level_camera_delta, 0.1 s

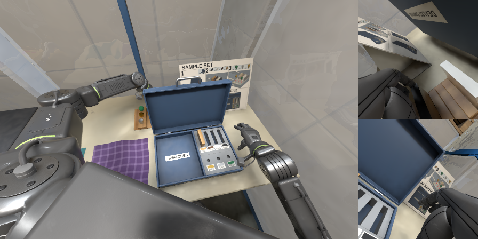R 262 475 253, 1 92 39, -1 -39 92, 81, tips 13 -10 103, 18 89 104, 3 90 105, -11 90 102, -24 88 86. L -112 529 487, 2 99 -11, -98 0 -18, 54, tips 13 5 105, 13 -86 105, 5 -37 55, -8 -33 50, -18 -33 45. Base. Head 19 53. Camera 1413, 0 80 59, 100 0 0

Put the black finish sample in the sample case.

R500500500t500500500r500500500l500500500 L498480499500500500485t500478502i501519503m500500499r500499499l500499499 B500500500
